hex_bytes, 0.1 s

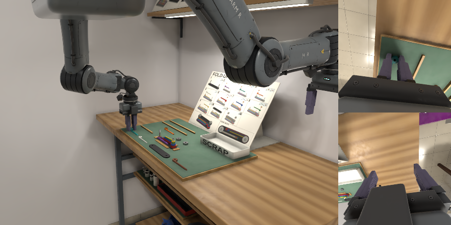R 466 228 780, 0 100 0, 51 0 -86, 94. L -177 426 1223, 0 100 0, 85 0 52, 18. Base. Camera 452, 0 28 96, 100 0 0

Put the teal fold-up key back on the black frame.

8008008008008008000007F780B75B800800800D88800800800
